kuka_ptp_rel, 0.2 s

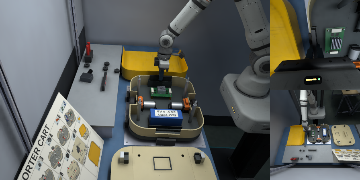R joints 13 29 120 0 30 -14, 498 -103 89, 0 0 -100, -1 100 0, 12. Torso joints 577. Base. Camera 664 857 769, -3 -78 -63, -100 -1 6

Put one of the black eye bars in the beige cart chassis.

PTP_REL {A1 0.01, A2 0.39, A3 0.06, A4 0.00, A5 -0.46, A6 -0.01}
GRIP(0.0)
